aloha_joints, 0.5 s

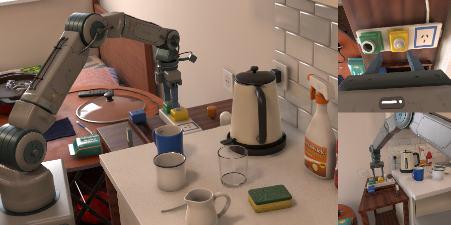R joints -39 45 -5 70 4 65 27, 564 376 82, 0 1 -100, 12 -99 -1, 60. Torso joints 506. Camera 166 -1399 814, 20 90 -39, 97 -24 -7
[-0.686, 0.784, -0.085, 1.225, 0.074, 1.132, 0.479, 0.55, 0.506]

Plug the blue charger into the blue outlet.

[-0.842, 0.660, -0.075, 1.436, 0.061, 1.044, 0.637, 0.57, 0.506]
